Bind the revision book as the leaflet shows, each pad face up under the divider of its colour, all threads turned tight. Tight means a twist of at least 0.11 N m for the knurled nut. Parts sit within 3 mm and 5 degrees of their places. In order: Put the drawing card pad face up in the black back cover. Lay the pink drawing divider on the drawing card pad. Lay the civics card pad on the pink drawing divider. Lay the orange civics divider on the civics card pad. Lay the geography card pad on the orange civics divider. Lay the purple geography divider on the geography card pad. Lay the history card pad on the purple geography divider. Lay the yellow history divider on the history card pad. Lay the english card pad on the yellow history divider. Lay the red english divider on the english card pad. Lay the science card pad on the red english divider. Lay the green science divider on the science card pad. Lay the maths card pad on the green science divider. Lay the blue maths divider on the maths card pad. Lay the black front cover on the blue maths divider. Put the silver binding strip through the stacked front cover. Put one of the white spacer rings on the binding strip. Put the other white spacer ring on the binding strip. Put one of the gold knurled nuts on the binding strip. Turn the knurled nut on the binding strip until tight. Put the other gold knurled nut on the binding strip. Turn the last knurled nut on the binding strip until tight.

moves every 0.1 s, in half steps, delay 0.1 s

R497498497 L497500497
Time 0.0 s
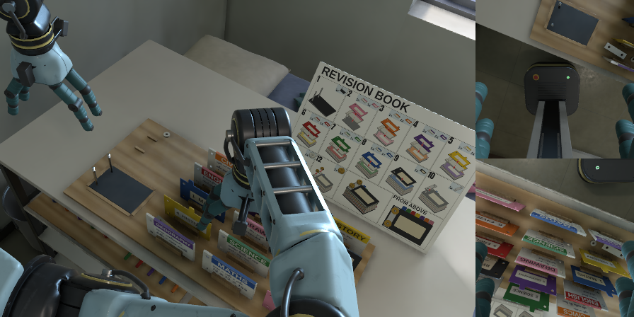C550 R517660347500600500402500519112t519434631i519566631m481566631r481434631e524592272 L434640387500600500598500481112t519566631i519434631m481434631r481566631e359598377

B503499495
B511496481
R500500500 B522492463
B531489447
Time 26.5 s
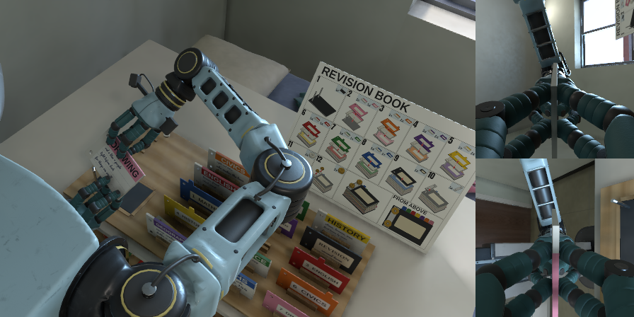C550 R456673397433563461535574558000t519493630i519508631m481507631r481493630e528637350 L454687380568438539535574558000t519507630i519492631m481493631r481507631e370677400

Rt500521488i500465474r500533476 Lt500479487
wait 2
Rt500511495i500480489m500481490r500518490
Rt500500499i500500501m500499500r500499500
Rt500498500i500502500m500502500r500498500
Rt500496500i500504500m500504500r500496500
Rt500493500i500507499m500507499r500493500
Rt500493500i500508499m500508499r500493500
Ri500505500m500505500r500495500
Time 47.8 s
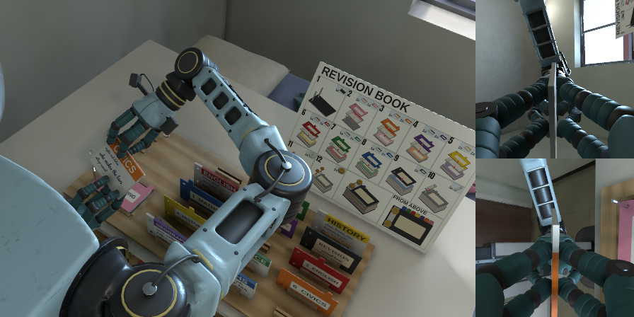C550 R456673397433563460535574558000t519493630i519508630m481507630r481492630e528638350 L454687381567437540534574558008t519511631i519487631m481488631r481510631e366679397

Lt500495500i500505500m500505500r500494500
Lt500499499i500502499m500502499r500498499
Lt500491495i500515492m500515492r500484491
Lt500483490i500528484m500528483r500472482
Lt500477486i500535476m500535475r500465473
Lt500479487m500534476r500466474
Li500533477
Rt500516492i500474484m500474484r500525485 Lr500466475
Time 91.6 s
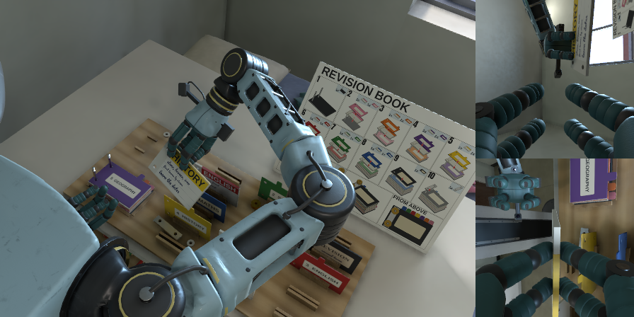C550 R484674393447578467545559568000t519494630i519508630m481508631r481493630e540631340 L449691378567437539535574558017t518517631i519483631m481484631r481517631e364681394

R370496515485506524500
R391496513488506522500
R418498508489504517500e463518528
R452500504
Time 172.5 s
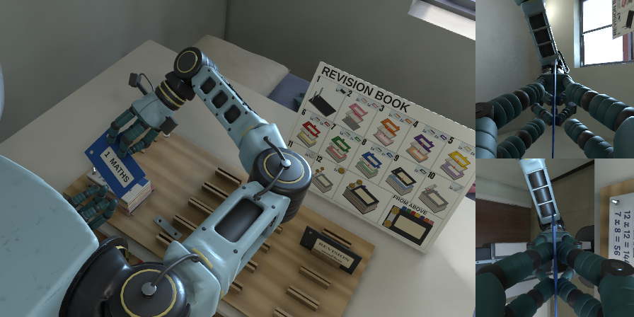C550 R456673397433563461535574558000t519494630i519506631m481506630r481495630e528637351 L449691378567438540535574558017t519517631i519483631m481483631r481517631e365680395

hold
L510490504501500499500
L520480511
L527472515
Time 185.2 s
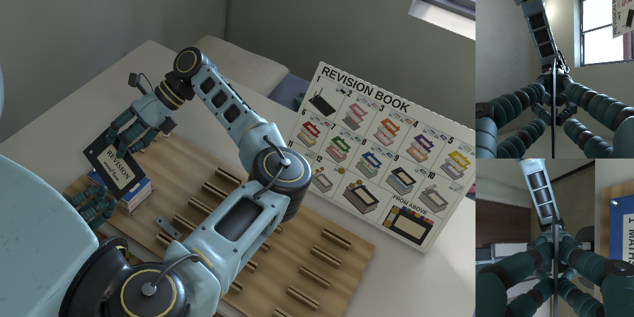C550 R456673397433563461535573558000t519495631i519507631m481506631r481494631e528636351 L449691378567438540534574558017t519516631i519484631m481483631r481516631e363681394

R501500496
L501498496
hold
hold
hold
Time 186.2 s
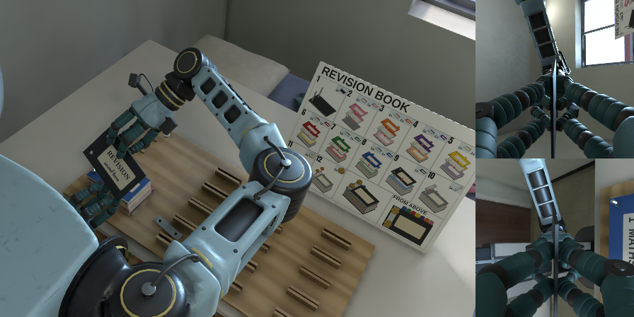C550 R456673397433563461535573558000t519495631i519507631m481506631r481494631e528636351 L452689380567437539535573558017t519516631i519484631m481483631r481516631e364680395

hold
hold
hold
Lt500495500i500504500m500505500r500496500
hold
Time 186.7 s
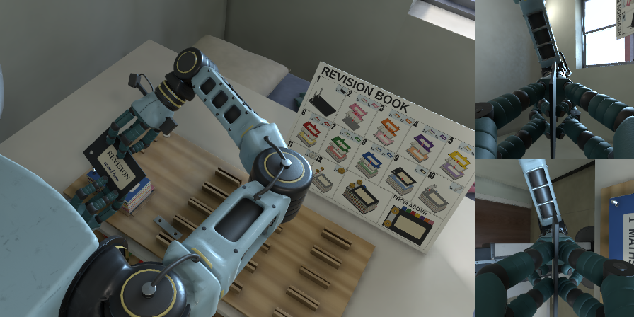C550 R456673397433563461535573558000t519495631i519507631m481506631r481494631e528636351 L454687381567437539535573558017t519516631i519484631m481483631r481516631e365680396

Li500504500m500505500
Lt500495500i500504500m500505500r500496500
Rt500522487i500466473 Lt500495500i500504500m500505500r500496500
Li500504500m500505500r500496500
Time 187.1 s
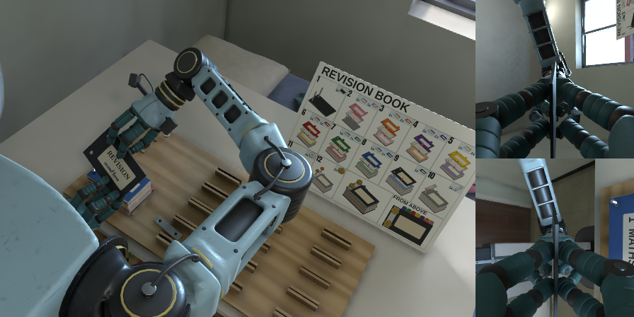C550 R456673397433563461535573558000t519495631i519507631m481506631r481494631e528636351 L454687381567437539535573558007t519511631i519488631m481489631r481512631e365680396

Lt500495500i500504500m500501500r500496500
Lt500498500i500504500r500496500
Lt500501500i500499500r500496500
R500500497499500501500 Lt500498499i500502499m500503499r500499500
Lt500489495i500516492m500517492r500487493
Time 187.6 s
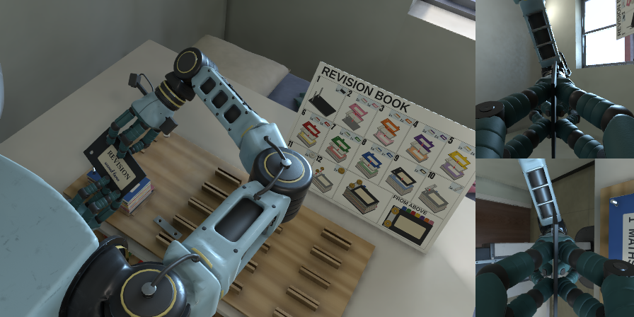C550 R456673397433563461535573558000t519495631i519507631m481506631r481494631e528636351 L454687381567437539535573558002t519508631i519490632m481490632r481507631e365680396

Lt500480489i500529483m500529482r500474483
Lt500476484i500535475m500536474r500467475
R500498497 Lt500477485m500534475r500468476
Li500534476r500469477
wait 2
Rt500511494i500481489m500480489r500517490
Rt501500500i500499500m500499500r500499500
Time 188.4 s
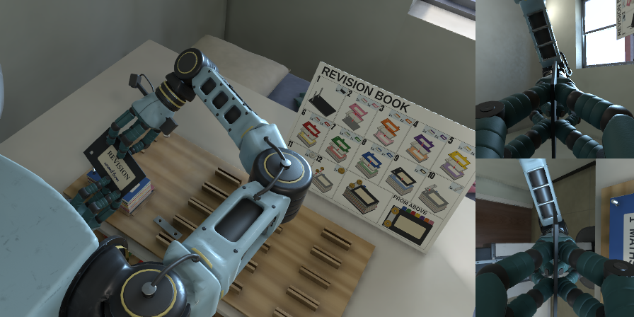C550 R456673397433562460534574558000t519495631i519507631m481506631r481494631e528637351 L454687381567437539535573558000t519505630i519492631m481493631r481505630e365680396

Rt500498500i500502500m500502500r500498500
Rt500496500i500504500m500504500r500497500
Rt500491499i500509499m500509499r500492499
Rt500491500i500509500m500509499r500491500
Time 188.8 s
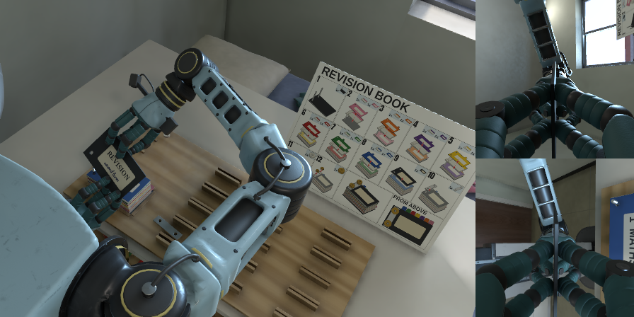C550 R456673397433562460534574558002t519492631i519510631m481509632r481491631e528637351 L454687381567437539535573558000t519505630i519492631m481493631r481505630e365680396

Rt500494500i500506500m500506499r500494500
Ri500501500m500502500
R509492503501500499500
R524478509i500499500
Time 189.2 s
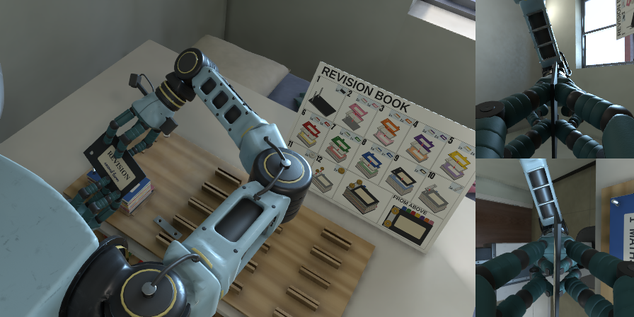C550 R456673397433562460534574558018t519484631i519517631m481517631r481484631e528637351 L454687381567437539535573558000t519505630i519492631m481493630r481505630e365680396

R546474510506496494500 L500502500497498503500
R564482503514490486500 L499504504490496504500
R573498490522484477500 L500508508480490509500
R572510477526480472500 L499512513471486511500
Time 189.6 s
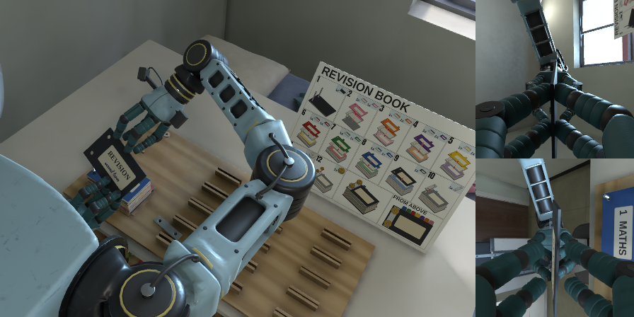C550 R462670399436566461536571561017t519484631i519517631m481517631r481484631e529634350 L454688381568439541534575557000t519505630i519492631m481493630r481505630e365680396

R567518470528478471500e535470469 L499516516465482514500e491508489
R566522469528478471500e536472465 L499518518461480515500e491512483
R564524470528480471500e534472464 L499518521459478514500
R564524470528480471500 L499518521459478514500
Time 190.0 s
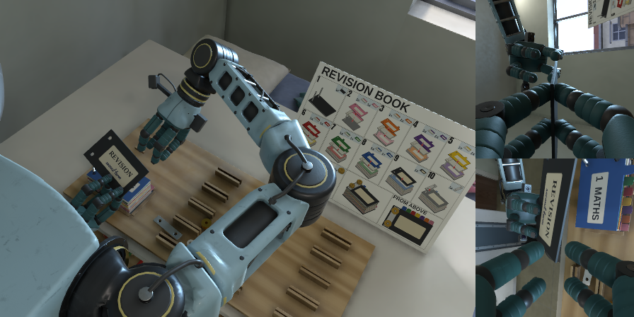C550 R475673395452581467538553576017t519484631i519517631m481516631r481484631e535629344 L454690385567453558523587544000t519504630i519492631m481493630r481505630e363681394

R564524470528478471500 L498516520459480514500
R564524467528478471500 L499516518461480515500
R564524467528478471500 L498518520461480515500
R564524467528480471500 L501520520461480515500
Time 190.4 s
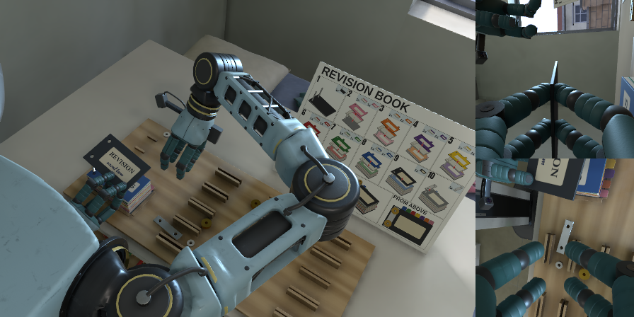C550 R487678390471593477535533588017t519484631i519516631m481516631r481484631e542626337 L453694389562475575511597523000t519504630i519492631m481493630r481505630e361683390

R563524469528480471500 L499526518465482514500
R563526469528480471500 L499534513475486509500
R554522472525482474500 L499534507485492505500
R543516478519486480500 L499524501
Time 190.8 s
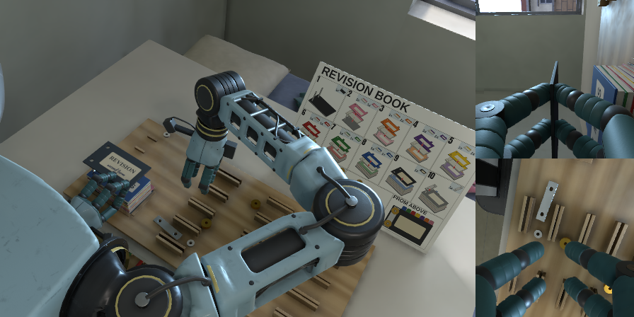C550 R499683385489599491528512595017t519484631i519516631m481516631r481484631e548625327 L453699393554497584501600503000t519504630i519492631m481493630r481505630e362685388

R528510485512490487500
Lt500478487i500535475r500470478
R503502497501498496500
R499500499
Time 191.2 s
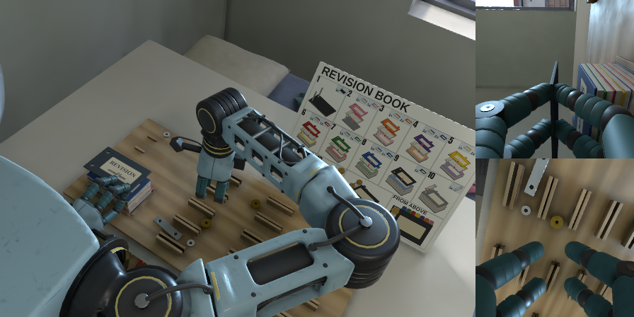C550 R505685382499600500522500598017t519484631i519516631m481516631r481484631e550625320 L453702393553500585500600500000t519504630i519492631m481493630r481505630e362686387

hold
L499498499
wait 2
L497500500496500499500
L497502500493500496500e502496507
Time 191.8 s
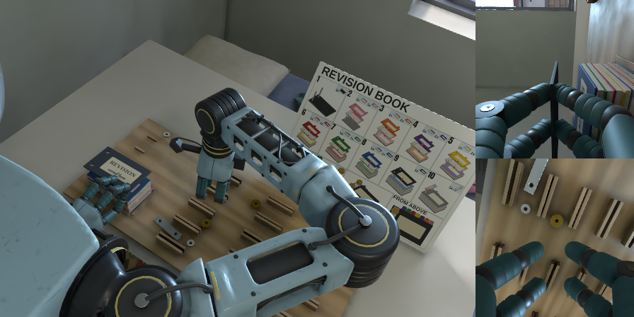C550 R505685382500600500522500598017t519484631i519516631m481516631r481484631e550625321 L453702393553500585500600500000t519505630i519492631m481493630r481505630e362686387

L497502500490500496500
L499500501490500493500
L499498501487500493500
L500498500488498492500
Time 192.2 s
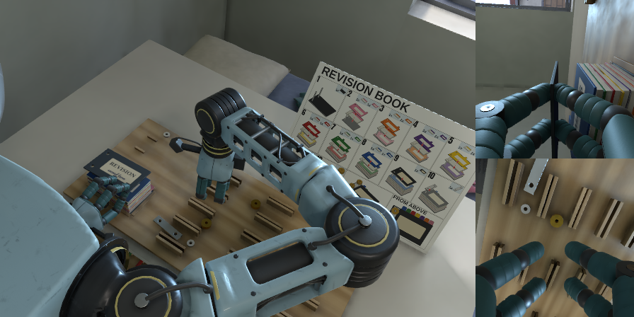C550 R505685382500600500522500598017t519484631i519516631m481516631r481484631e550625321 L453703393553503585503600495000t519505630i519492631m481493630r481505630e362685388

L500496500487498493500
L500498500488498492500
L499496501488498492500
L499498501490500493500
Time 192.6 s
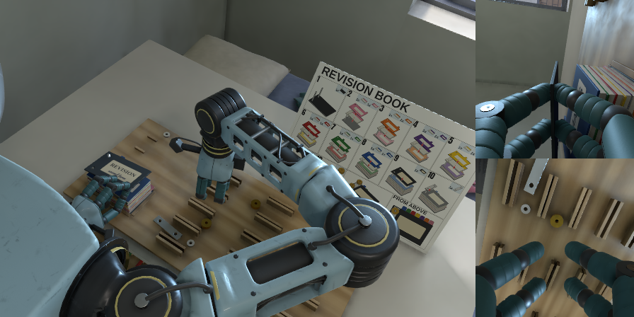C550 R505685382500600500522500598017t519484631i519516631m481516631r481484631e550625321 L453702394552507585507599487000t519505630i519492631m481493630r481505630e361685387

L497498500493500496500
hold
hold
hold
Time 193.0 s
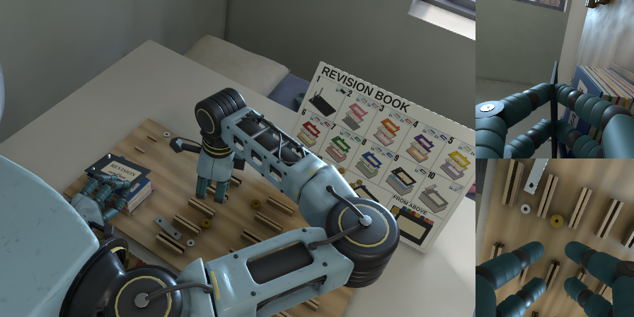C550 R505685382500600500522500598017t519484631i519516631m481516631r481484631e550625321 L453702394552510585510598482000t519505630i519492631m481493630r481505630e360685387

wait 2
Rt500493502i500507502m500507502r500493502
Rt500477504i500523504m500523504r500477504
Rt500461503i500538503m500539503r500460503
Rt500460499i500541499m500541499r500457499
Rt500472496i500532496m500531496r500468496
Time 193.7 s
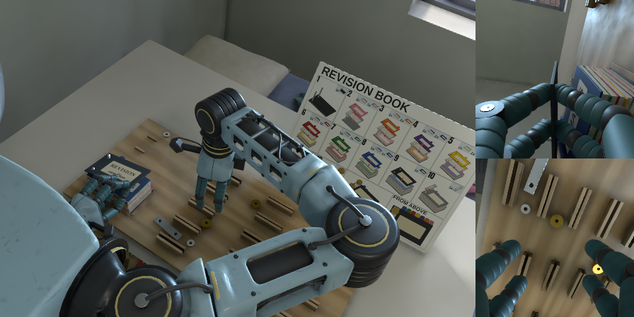C550 R505685382500600500522500598070t519455635i519541636m481542636r481458636e550625321 L453702394552510585510598483000t519505630i519492631m481493630r481505630e360685387

Rt500486496i500518496
Rm500508497
hold
Rt500505500i500495499m500495499r500505499 Lt500484490i500527482m500526483r500477485
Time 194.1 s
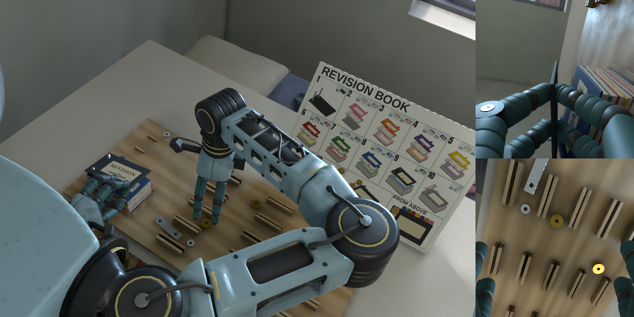C550 R505685382500600500522500598112t519435631i519565632m481565631r481434631e550625321 L453702394552510585510598483000t519505630i519492631m481493630r481505630e360685387

Rt500512500i500489500m500488500r500512500 L500494497t500495497i500510495m500509495r500492496
Rt500512500i500489500m500488500 L500490497t500502500i500498500m500498500r500502500
Rt500511500i500489500m500488500r500511500 L503488497t500504500i500496500m500496500r500504500
Rt500511500i500490500m500489500r500511500 L506488494t500505500i500495500m500495500r500505500
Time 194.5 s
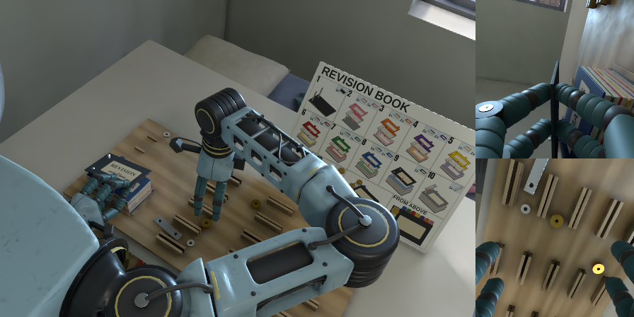C550 R505685382500600500522500598093t519446631i519555632m481554631r481445632e550625321 L453701394552510585510598482000t519507630i519490631m481491631r481507630e361685387

Rt500512494i500490498m500489495r500511498 L521490484t500510500i500491500m500492500r500509500
R496500499t500511489i500490494m500489490r500511493 L537494472t500508501i500495500m500494500r500507501
R482512502502508504500t500516482i500488487m500485484r500512486 L553498462t500505501
R463526504504516510500t500514485i500484483m500485484r500516483e495508511 L553498456m500499500e562530476
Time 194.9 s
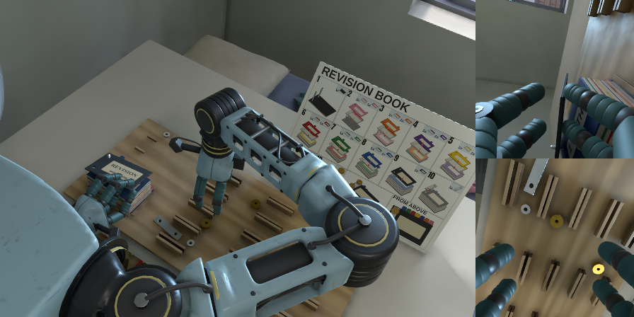C550 R505685382500600500522500598066t519461624i519543629m481541626r481458628e550625321 L457700391552510585510598483016t519516631i519484631m481484631r481515630e364687386

R436546506507528515500t500511489i500486485m500488487r500513485e493518519 L523494444e542522476
R414562509510536521500t500509494i500489489m500491491r500510489e492532526 L486490434
R400570510513540524500t500507497i500491493m500491495r500509493e488542530 L443492432e467508465
R394574513515542525500t500503499i500492496m500497498r500508497e484548532 L419496437e438504461
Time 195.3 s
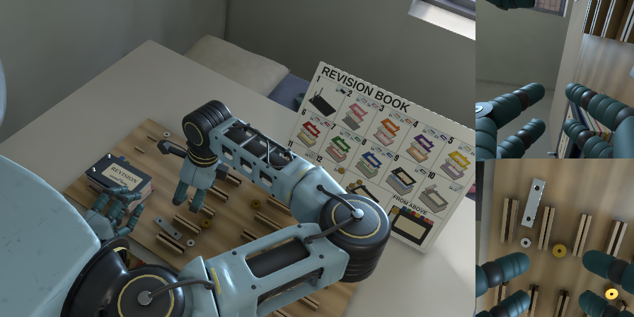C550 R494694384491600505538499593035t519476610i519527612m481526611r481473611e549628324 L460699381552510585510598482017t519517631i519484631m481484631r481516631e371691382

R396576511513542527500t500503500i500498498m500497499r500503499e481552532 L421498450e435500466
R404574511512540525500i500496499m500497500r500503500 L438498463e447496472
R428566506509530520500t500502499i500497498m500497498r500502498 L466498481e468496481
R455554504507520513500i500499499m500499499r500501499 L484500490
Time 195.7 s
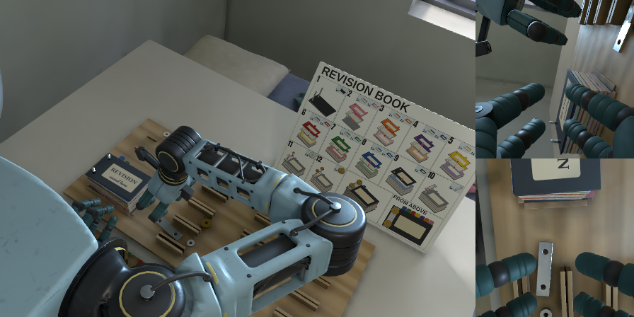C550 R476707387480597515559500581026t519480609i519522609m481522609r481478610e546636330 L448699373553510584510598482017t519517631i519484631m481484631r481516631e362691376

R477534501i500499500m500499500r500501500
L499500499
Rt500500501
hold
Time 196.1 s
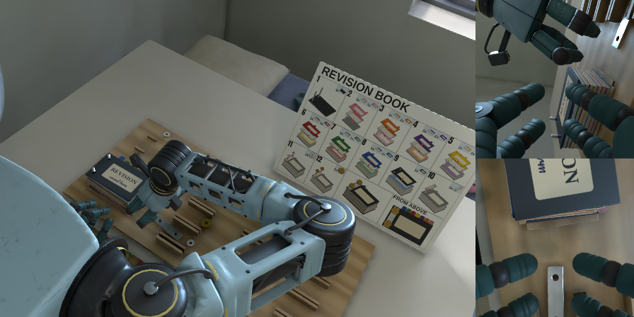C550 R472712387478596518564500577024t519480608i519520609m481521609r481479609e544641332 L447699373552510585510598482017t519517631i519484631m481484631r481516631e360691374

hold
R499518501
R497538503501500501500
R496548504
R497546503
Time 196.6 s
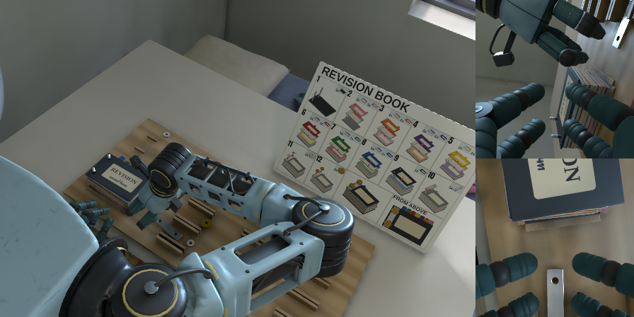C550 R472715387477596519564500577024t519480609i519520609m481520609r481480609e543643333 L447699373552510585510598482017t519517631i519484631m481484631r481516631e360691374

R499536499
R500526497
R499514499
R499506499
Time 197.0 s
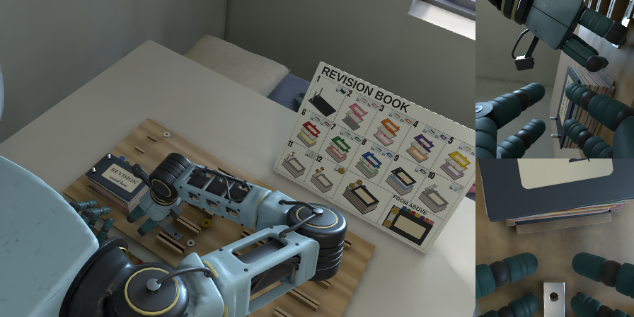C550 R472722388477595519564500577024t519480609i519520609m481520609r481480609e542646333 L447699373552510585510598482017t519517631i519484631m481484631r481516631e360691374

hold
hold
Rt500505500i500495500m500495500r500505500
hold
Rt500505500i500495500m500495500r500505500
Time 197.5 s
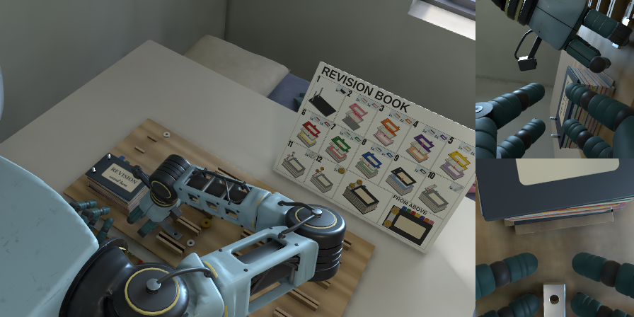C550 R472723388477595519564500577022t519481610i519520609m481520609r481480609e542647333 L447699373552510585510598482017t519517631i519484631m481484631r481516631e360691374

Rt500505499i500495500m500495500r500505500
Rt500505499i500495500m500495500r500505500
Rt500505500i500495500m500495500r500505500
Rt500505500i500495500m500501500r500499500
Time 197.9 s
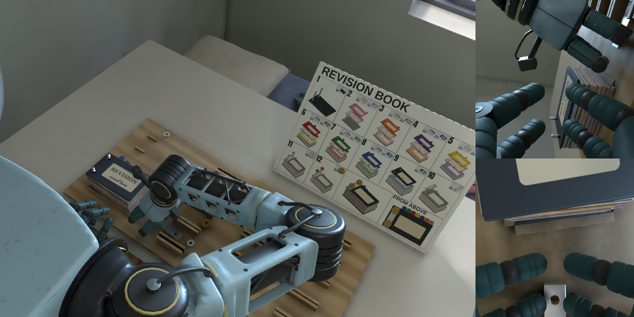C550 R472723388477595519564500577009t519488609i519513609m481514609r481486609e542647333 L447699373552510585510598482017t519517631i519484631m481484631r481516631e360691374

Rt500505500i500495500
Rt500505500i500495500
Ri500495500
R499496499t500500499i500498498m500497499r500503499
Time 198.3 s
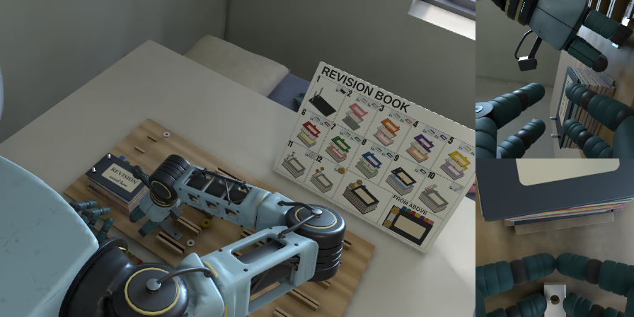C550 R472723388477595519564500577000t519494609i519508609m481514609r481486609e542647333 L447699373552510585510598482017t519517631i519484631m481484631r481516631e360691374

R499488499
R499476499t500501498i500498497m500496499r500504499
R499464499t500502499
R494446500500494500500i500498499e506470503
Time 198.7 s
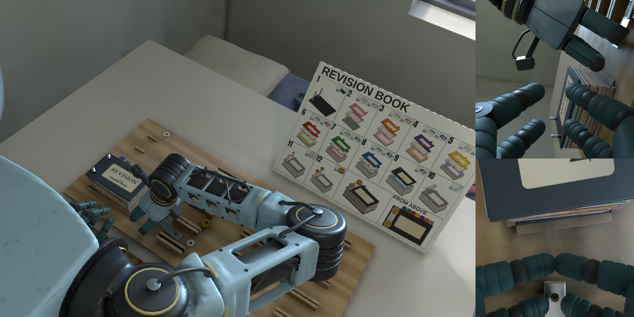C550 R472721388477595519564500577000t519494608i519507608m481512608r481488608e542646333 L447699373552510585510598482017t519517631i519484631m481484631r481516631e360691374

R489424503500488500500e502460510
R471418511500466500500e494454524
R447430521500440500500e471468547
R427450530499416499500
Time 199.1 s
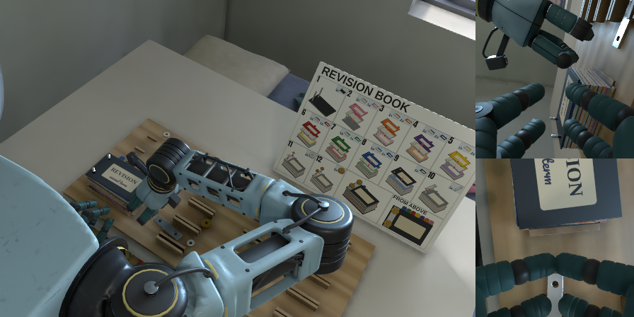C550 R470710388475595518558500581000t519494609i519507609m481510608r481490608e543640334 L447699373552510585510598482017t519517631i519484631m481484631r481516631e360691374

R416466536500404500500
R412476538500398500500
R410482536500398500500
R410482536501398501500
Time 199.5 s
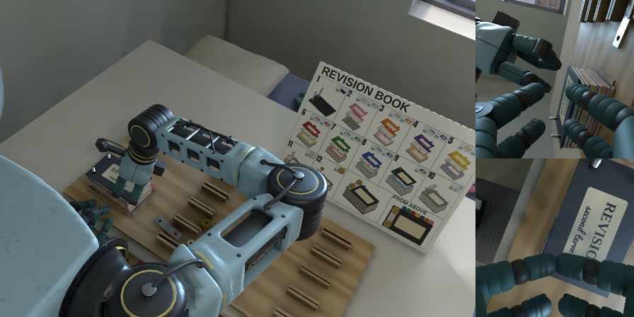C550 R457703394471596502508500600000t519494609i519507609m481510608r481490608e532638347 L447699373552510585510598482017t519517631i519484631m481484631r481516631e360691374

R409482535501398501500
R409482535501400501500e374494560
R410484533501400501500
R423492529501414501500
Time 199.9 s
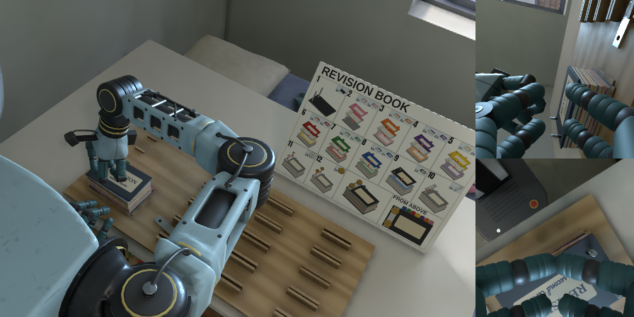C550 R441700401475595484449501586000t519494609i519507609m481510608r481490608e513639359 L447699373552510585510598482017t519517631i519484631m481484631r481516631e360691374

R441508521503434500500t500501499
R466516512503460500500
R486512506503480500500
Ri500499499
